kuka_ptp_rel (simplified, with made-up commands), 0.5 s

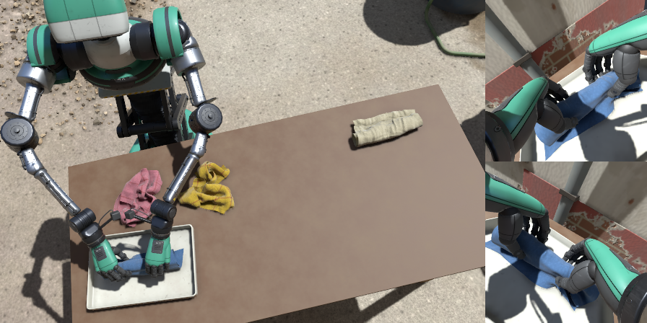R joints 95 20 -112 58 72 -21 51, 726 -53 844, 16 27 -95, 96 17 21, 32, tips 16 20 125, 21 68 126, 4 66 126, -12 62 122, -27 60 109. L joints 71 16 -62 55 46 -41 31, 730 38 844, 16 -24 -96, -96 18 -20, 36, tips 17 -15 125, 20 -68 126, 4 -65 126, -12 -63 122, -28 -60 109. Torso joints 230. Base. Camera 1014 395 2154, -42 -1 -91, 12 99 -7

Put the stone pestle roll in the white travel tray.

R: PTP_REL {A1 -2.72, A2 -1.86, A3 0.64, A4 -4.48, A5 -5.39, A6 4.25, A7 2.60}
R: GRIP(17.2)
L: PTP_REL {A1 -0.39, A2 -2.37, A3 -0.08, A4 -5.20, A5 -1.49, A6 5.87, A7 -1.59}
L: GRIP(21.5)
